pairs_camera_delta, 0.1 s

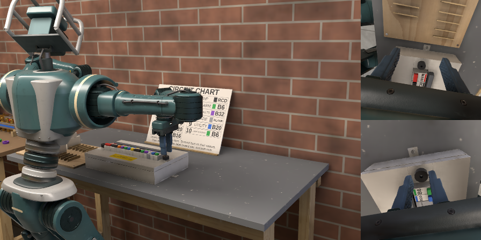R -53 115 1591, 3 97 23, -53 21 -82, 28. L -401 2 1800, 4 97 23, 64 -20 74, 70. Base. Camera 569, -3 -97 -23

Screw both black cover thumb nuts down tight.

R: position x=+4 y=-21 z=-11 rotation rx=+0.0 ry=+0.0 rz=+0.0 grip=+40 | L: position x=-5 y=-3 z=+2 rotation rx=+0.0 ry=-0.1 rz=+0.4 | base forward=+0 left=+0 turn_left=+0.0
